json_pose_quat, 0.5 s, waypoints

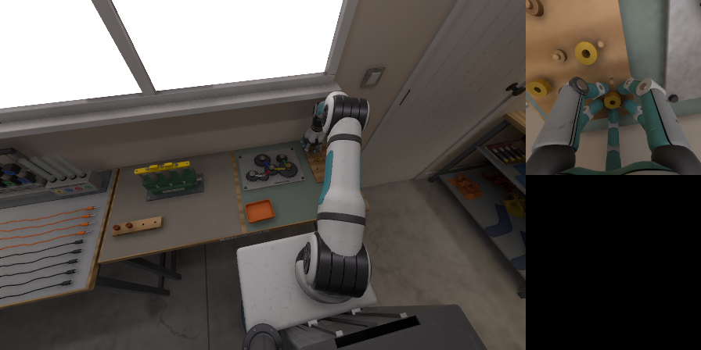R 682 -242 16, 1 0 -100, 93 36 1, 35, tips 0 -25 146, 24 -8 147, 15 21 146, -15 21 147, -24 -8 146. Base. Head -12 56. Camera 13 170 854, 54 -12 -83, -21 -98 0
{"arm": {"position": [0.682, -0.242, 0.016], "rotation": [0.002, 0.566, 0.825, 0.003], "gripper": 0.035, "thumb": [0.000, -0.025, 0.146], "index": [0.024, -0.008, 0.147], "middle": [0.015, 0.021, 0.146], "ring": [-0.015, 0.021, 0.147], "little": [-0.024, -0.008, 0.146]}, "base": [0.000, 0.000, 0.000], "head": [-0.208, 0.978]}

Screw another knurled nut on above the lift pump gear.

{"arm": {"rotation": [0.002, 0.565, 0.825, 0.002], "gripper": 0.022, "thumb": [0.000, -0.019, 0.146], "index": [0.018, -0.006, 0.146], "middle": [0.011, 0.015, 0.147], "ring": [-0.010, 0.015, 0.146], "little": [-0.019, -0.006, 0.146]}, "head": [-0.210, 0.978]}
